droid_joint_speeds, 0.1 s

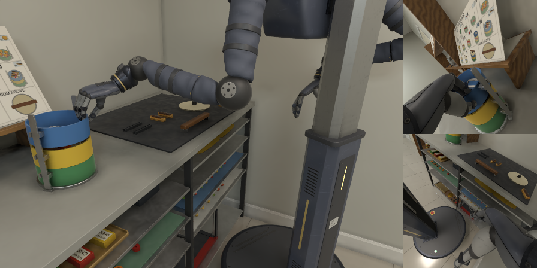R joints -52 30 1 130 49 -63 -34, 119 -200 879, -38 7 -92, 63 74 -21, 96, tips 15 -12 123, 21 106 124, 4 106 125, -13 107 122, -28 104 102. L joints -17 16 35 107 -30 -69 66, 294 646 962, 5 39 -92, -4 -92 -40, 0, tips 16 -37 124, 22 -53 125, 4 -50 124, -13 -51 121, -28 -59 109. Torso joints 868. Base. Camera -576 800 1253, 77 -51 -39, -55 -84 0

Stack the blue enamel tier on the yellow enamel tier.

[0.00, 0.00, 0.00, 0.00, -0.01, 0.00, 0.00, 0.00, 0.000, 0.000, 0.000, 0.000, 0.000, 0.000, 0.000, 0.000, 0.000, 0.000, 0.000, 0.000, 0.000, 0.000, 0.000, -0.01, -0.02, 0.03, -0.07, 0.07, 0.13, 0.06, 1.00, -0.002, 0.041, 0.013, 0.003, -0.027, 0.016, 0.000, 0.000, 0.000, 0.000, 0.000, 0.000, 0.000, -0.014, 0.006, 0.000, 0.000, 0.000, 0.00]
